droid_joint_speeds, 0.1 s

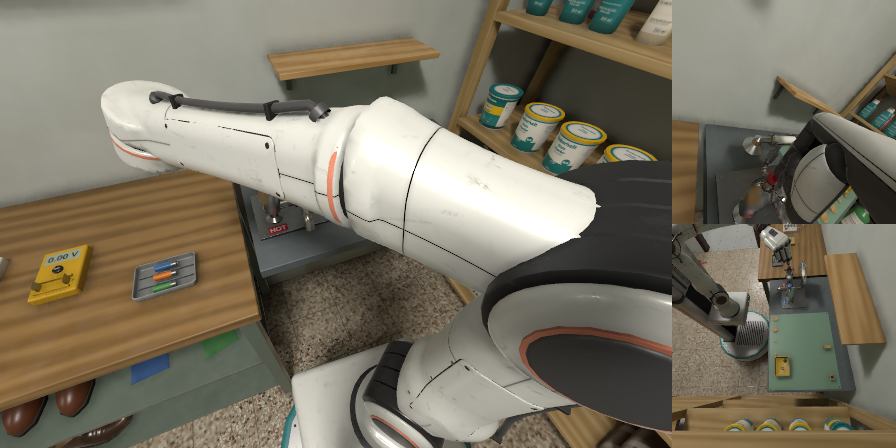R joints -40 -11 112 -81 84 70, 538 147 1053, 28 -14 -95, 75 -59 31, 0, tips 30 62 114, 25 66 176, 9 62 105, -14 57 94, -32 55 85. Torso joints 352. Base. Head -17 49. Camera 15 134 1416, 63 -20 -75, -30 -96 0

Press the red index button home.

[-0.01, -0.01, 0.06, 0.00, -0.05, 0.10, 1.00, 0.000, 0.000, 0.000, 0.000, 0.000, 0.000, 0.000, 0.000, 0.000, 0.000, 0.000, 0.000, 0.000, 0.000, 0.000, 0.000, 0.000, 0.000, 0.00, 0.00, 0.00]
